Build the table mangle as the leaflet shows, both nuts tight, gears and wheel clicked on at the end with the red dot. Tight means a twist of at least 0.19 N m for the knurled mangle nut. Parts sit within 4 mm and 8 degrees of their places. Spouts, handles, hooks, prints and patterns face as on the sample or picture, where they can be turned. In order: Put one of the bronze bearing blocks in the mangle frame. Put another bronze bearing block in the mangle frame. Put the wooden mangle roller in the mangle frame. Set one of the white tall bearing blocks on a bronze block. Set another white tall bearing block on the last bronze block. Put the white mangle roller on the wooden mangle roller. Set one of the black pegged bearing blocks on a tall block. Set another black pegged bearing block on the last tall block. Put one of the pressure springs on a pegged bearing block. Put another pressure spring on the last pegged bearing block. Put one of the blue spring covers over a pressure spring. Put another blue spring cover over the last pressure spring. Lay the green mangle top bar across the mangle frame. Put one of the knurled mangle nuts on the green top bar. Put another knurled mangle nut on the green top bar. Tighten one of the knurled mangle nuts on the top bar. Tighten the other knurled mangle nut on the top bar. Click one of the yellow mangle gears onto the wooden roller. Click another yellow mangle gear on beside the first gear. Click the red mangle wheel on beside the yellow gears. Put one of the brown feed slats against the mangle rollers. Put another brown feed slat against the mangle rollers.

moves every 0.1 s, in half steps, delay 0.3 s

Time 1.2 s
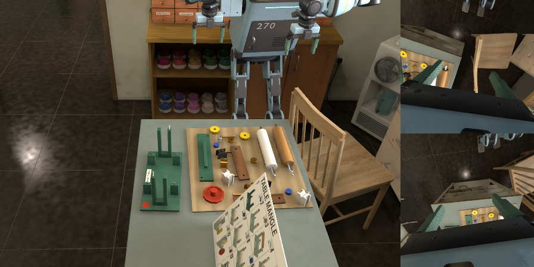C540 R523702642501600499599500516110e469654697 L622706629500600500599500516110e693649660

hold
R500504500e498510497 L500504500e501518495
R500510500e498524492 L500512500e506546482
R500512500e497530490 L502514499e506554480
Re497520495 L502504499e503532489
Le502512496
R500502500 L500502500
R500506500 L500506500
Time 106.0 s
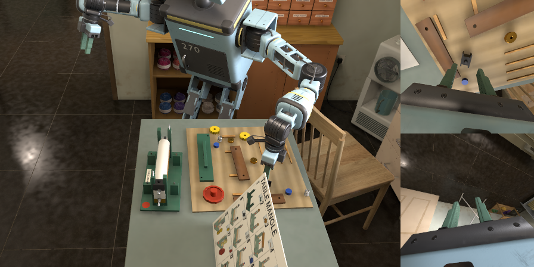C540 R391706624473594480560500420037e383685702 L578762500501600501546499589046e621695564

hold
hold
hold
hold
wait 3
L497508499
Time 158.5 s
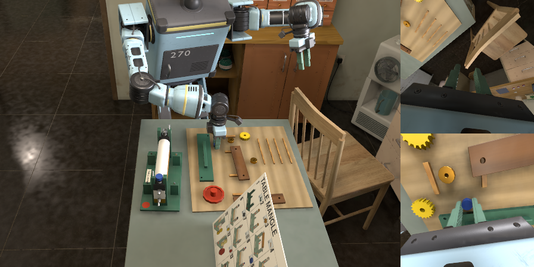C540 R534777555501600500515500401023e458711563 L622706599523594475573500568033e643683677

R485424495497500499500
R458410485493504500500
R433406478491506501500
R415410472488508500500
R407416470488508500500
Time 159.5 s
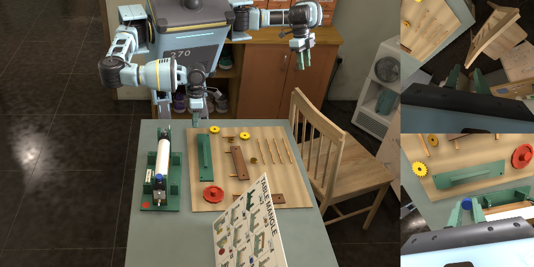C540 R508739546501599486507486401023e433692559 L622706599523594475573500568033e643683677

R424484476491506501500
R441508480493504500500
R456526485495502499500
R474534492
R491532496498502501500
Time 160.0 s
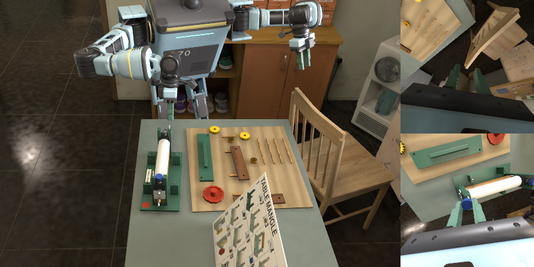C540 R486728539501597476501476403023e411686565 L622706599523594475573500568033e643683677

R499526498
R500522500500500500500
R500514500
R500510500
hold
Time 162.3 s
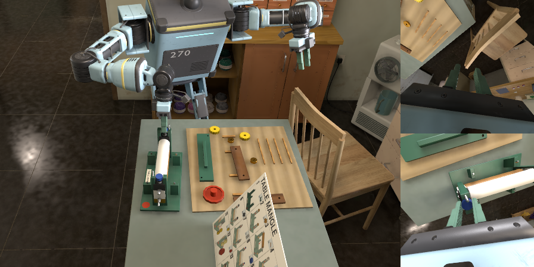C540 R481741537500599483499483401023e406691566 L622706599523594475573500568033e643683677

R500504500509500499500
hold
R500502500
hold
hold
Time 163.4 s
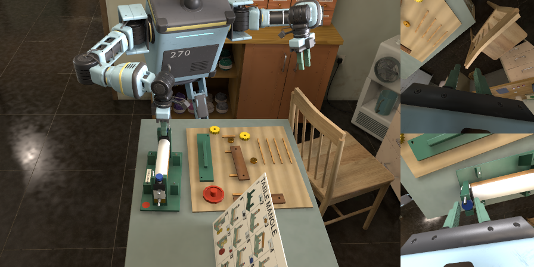C540 R481742537501600500499500400033e409692565 L622706599523594475573500568033e643683677

R504458500500504500500
R513436499500512500500
R522434501500520500500
R530452503500526500500
R535470500500532500500
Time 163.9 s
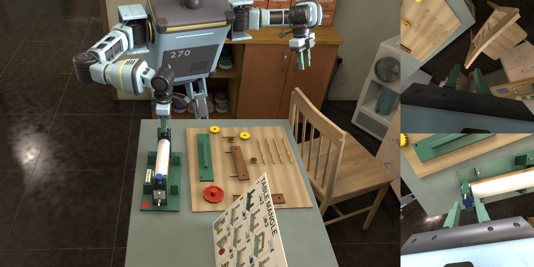C540 R482736537501600500497500400033e409691565 L622706599523594475573500568033e643683677

R542484500500540500500
R548502502500548500500e542490489
R553528503500556500500
R555548502500560500500
R555560502500562500500
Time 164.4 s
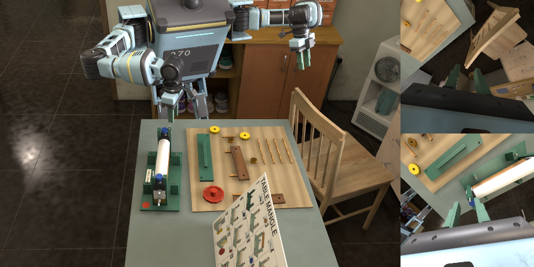C540 R491726537501600500467500406033e417685563 L622706599523594475573500568033e643683677

R555562502500562500500
R556562504500564500500
R556562504500564500500
R555564502499564498500
R552564501497560499500
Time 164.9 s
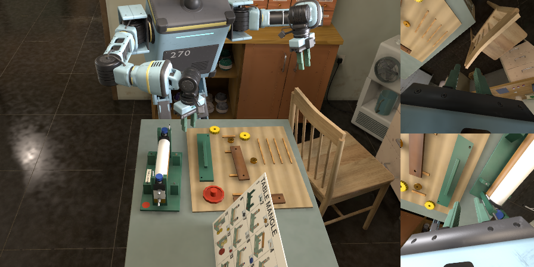C540 R506740538501600500421501438033e430689560 L622706599523594475573500568033e643683677

R548568502500552500500
R536564502500540500500
R520554502499524498500
R510540501499510498500
R502528499
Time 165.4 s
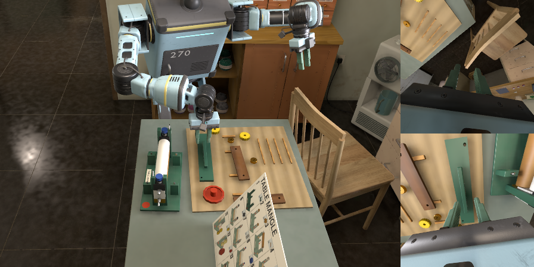C540 R520758539501600501401501488033e444699559 L622706599523594475573500568033e643683677

R500516500
R500510500500500500500
R500504500
hold
hold
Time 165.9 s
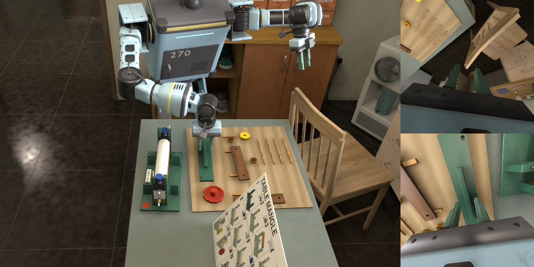C540 R522766539501600500400501495033e448704560 L622706599523594475573500568033e643683677

R500508500
R500518500
R500526500e503506501
R500530500
R500526500
R501516502
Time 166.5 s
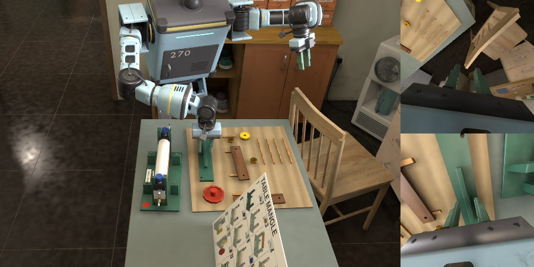C540 R522769539501600500400501495033e448705561 L622706599523594475573500568033e643683677

R501508502
R500506500
hold
hold
R500498500500500500467
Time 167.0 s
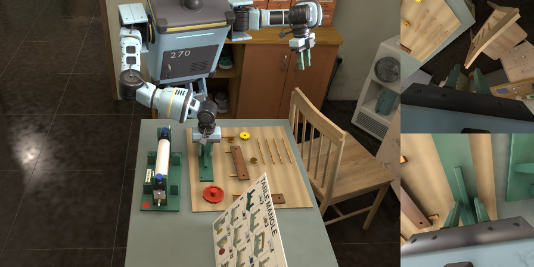C540 R522774539501600500400501495033e448707561 L622706599523594475573500568033e643683677

hold
hold
hold
hold
hold
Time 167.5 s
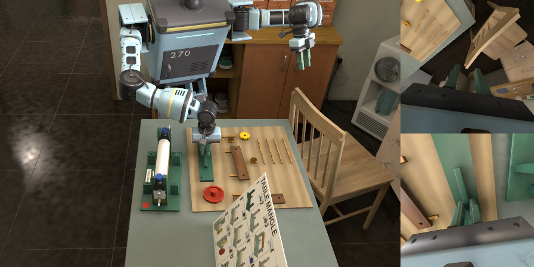C540 R522774539501600500400501495013e448707561 L622706599523594475573500568033e643683676

R500488500
R500470500
R498440497
R490414492
R475394478500502500500
R456388466
R443390455500502500500
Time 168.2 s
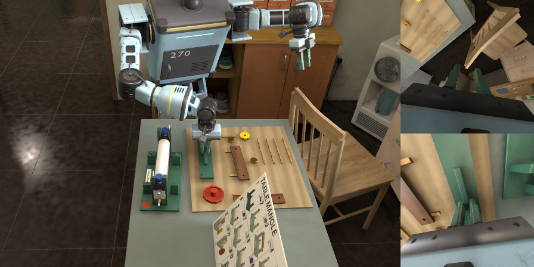C540 R522768539501600500400501495013e448704560 L622706599523594475573500568033e643683676

R438396451500504500500
R437398449
R437400449
R432414445498502501500
R428436443500504500500
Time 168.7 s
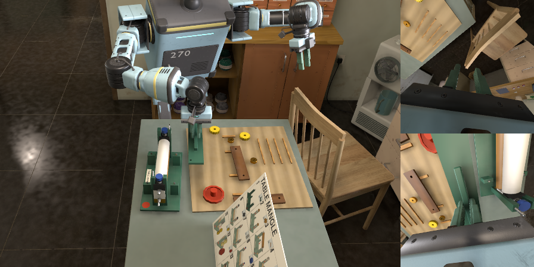C540 R510740529501600500400501497013e438690559 L622706599523594475573500568033e643683677

R428464443
R434484449
R446502458498502501500
R460514468
R473524479
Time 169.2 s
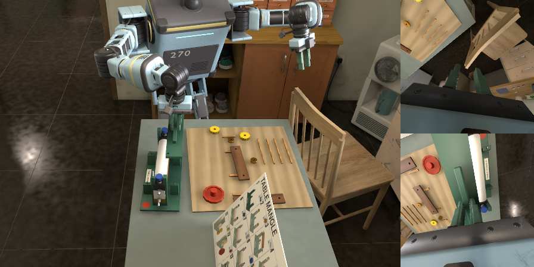C540 R491720515501600500400501499013e430682560 L622706599523594475573500568033e643683677

R486528488
R495526496
R498518501
R500510500
R500506500
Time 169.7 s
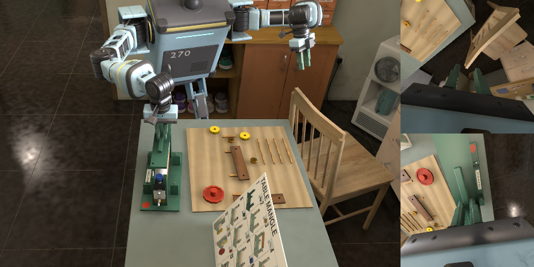C540 R481725506501600500400501500013e427684560 L622706599523594475573500568033e643683677

hold
R501500502
hold
hold
hold
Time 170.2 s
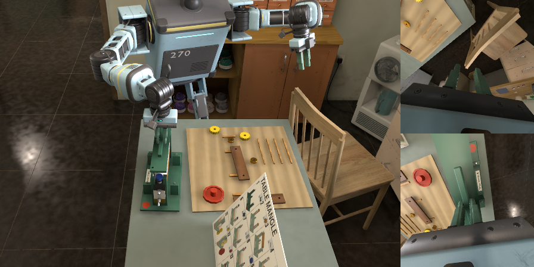C540 R481729506501600500400501500013e426685560 L622706599523594475573500568033e643683677

R500500500
R498502501
R498506501
R500508500
R500508500
R500506500
R500504500
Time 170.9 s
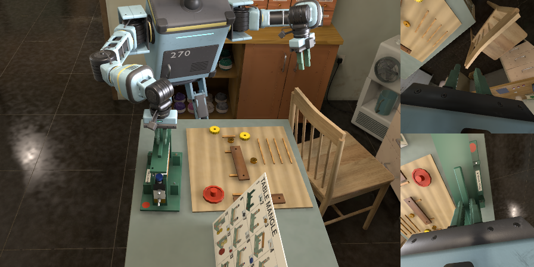C540 R481730506501600500400501500013e426686560 L622706599523594475573500568033e643683676

hold
hold
hold
R500502500
R500506500
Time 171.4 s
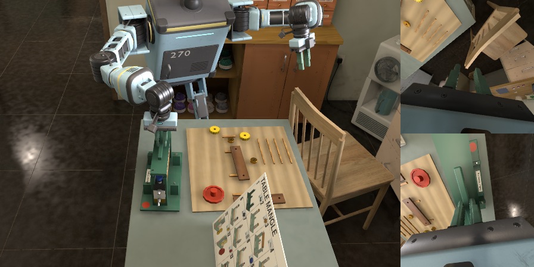C540 R481732506501600500400501500013e426687560 L622706599523594475573500568033e643683676

R500512500
R500514500
R499512503
R499508503
R500504500
hold
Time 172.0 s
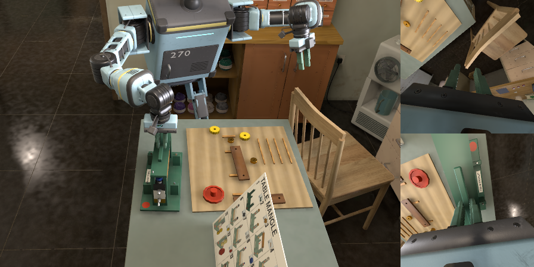C540 R481735506501600500400501500013e426688560 L622706599523594475573500568033e643683677

hold
hold
R500500500500500500510
hold
hold
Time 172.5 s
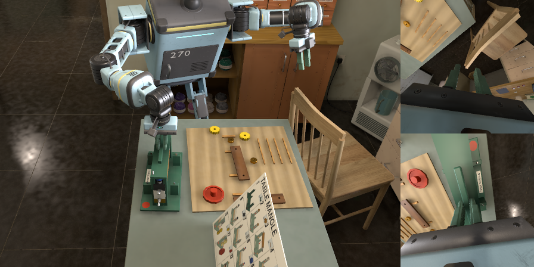C540 R481736506501600500400501500013e426689560 L622706599523594475573500568033e643683677

hold
R500500500
R501488502
R505474504500500500524e501480502
R522460517
R542454535500498500500
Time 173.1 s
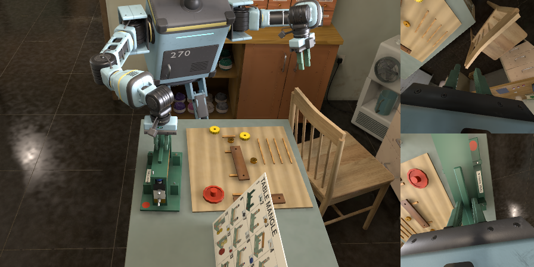C540 R481736506501600500400501500023e426689560 L622706599523594475573500568033e643683677

R568458555500494500500
R586472569500494500500
R596500578500494500500
R596528578500494500500
R591550573502494499500
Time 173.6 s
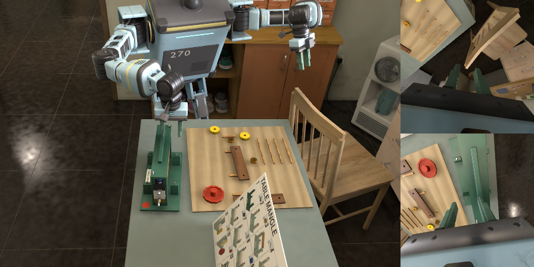C540 R492726515501600500400501497047e429684560 L622706599523594475573500568033e643683677

R588558573502494499500
R586564572500494500500
R587564571500494500500
R587564571500494500500
R587564571500494500500
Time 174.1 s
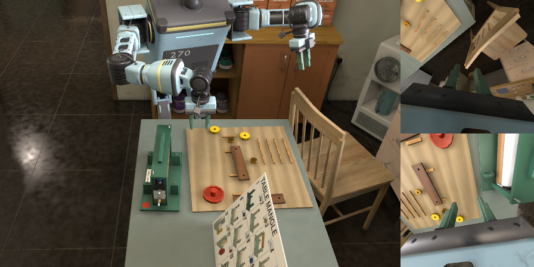C540 R517736536501600500400501492047e442688559 L622706599523594475573500568033e643683677

R586562569501494497500e575526516
R583560567501494497500
R566558556500496500500
R549556543
R530550522500498500500
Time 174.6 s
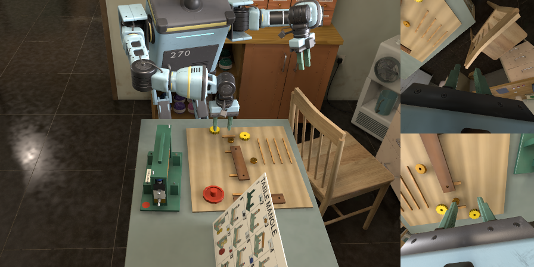C540 R541753555501600500401501487047e461696562 L622706599523594475573500568033e643683676

R513542511
R504532502
R500522500
R500512500
hold
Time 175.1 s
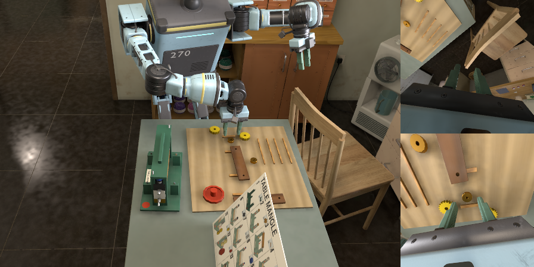C540 R550767563500600501401500485047e473703566 L622706599523594475573500568033e643683676

hold
R500500500
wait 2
R500508500
R500518500
R500526500
R500528500
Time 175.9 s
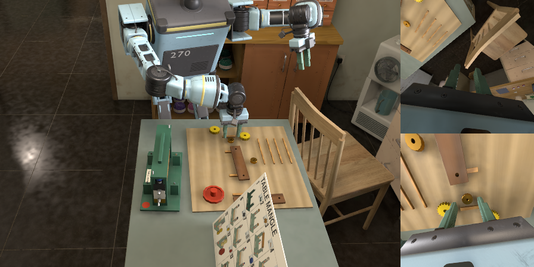C540 R550769563501600500401501485047e473705567 L622706599523594475573500568033e643683676

R500524500
R500518500
R500510500
hold
hold
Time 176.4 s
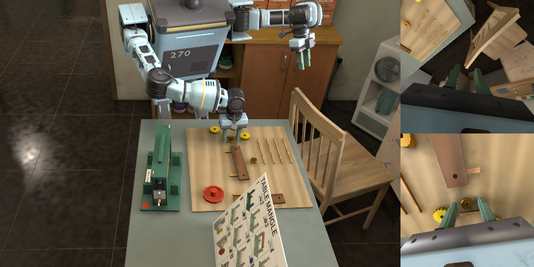C540 R550776563501600501401501485047e474708568 L622706599523594475573500568033e643683676

R500500500499500498460
R500500500499500498460
R499500498500500500460
R500500500500500500472
hold
hold
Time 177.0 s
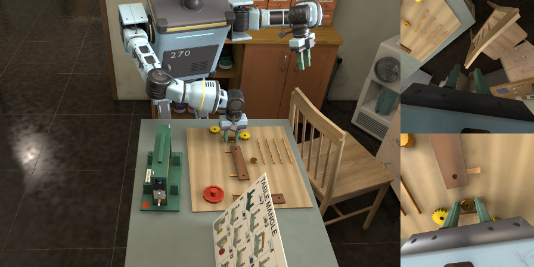C540 R550776563501600500401501485028e474709568 L622706599523594475573500568033e643683676

R500488500 L493508492499494503514
R497470499 L486516480499486505500
R493444497501494502500 L472532461498472508500
R482424494499486503500 L460544445498460513500
R457420491498468504500 L447556432498450515500
R431432486496452505500 L442564423497444518500
